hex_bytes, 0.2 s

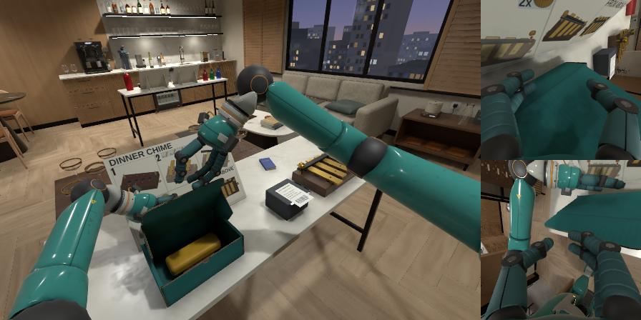R -120 254 381, -62 74 -25, 51 63 59, 22, tips 0 -20 145, 12 19 146, -12 19 147. L -214 458 487, 57 70 43, 70 -69 18, 80, tips 0 49 146, 12 -48 146, -12 -48 146. Base. Camera 1366, -2 49 87, 100 4 0

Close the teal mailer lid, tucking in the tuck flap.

8007F98068007E6804D1F8008008008008008008008008007D57F98338008008005CA800800800800800800800800800800800800
